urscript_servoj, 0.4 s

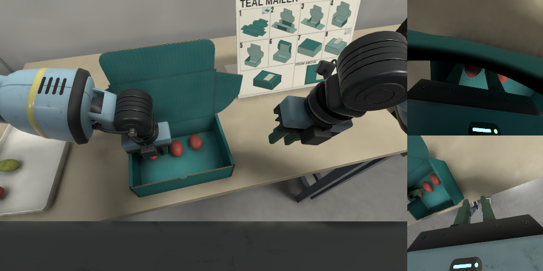R joints 110 53 -82 132 82 -83 79, 407 -170 939, 15 18 -97, 1 -98 -18, 26. L joints 114 34 -110 115 -110 73 -82, 446 141 803, 13 4 -99, 22 -97 -1, 48. Torso joints 407. Base. Camera 183 0 1299, 54 0 -84, 0 -100 0
servoj([1.9278, 0.9299, -1.4398, 2.3079, 1.4364, -1.4414, 1.3762]) # right
rq_move(194) # right
servoj([1.9837, 0.5987, -1.9213, 1.9985, -1.9128, 1.2679, -1.4318]) # left
rq_move(143) # left
set_torso([0.407])
set_base([0.000, 0.000, 0.0000])

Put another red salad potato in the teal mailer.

servoj([1.9279, 0.9301, -1.4396, 2.3089, 1.4364, -1.4418, 1.3769]) # right
servoj([2.0617, 0.6266, -1.8654, 2.0502, -1.8181, 1.3340, -1.4471]) # left
set_base([0.000, 0.000, 0.0002])
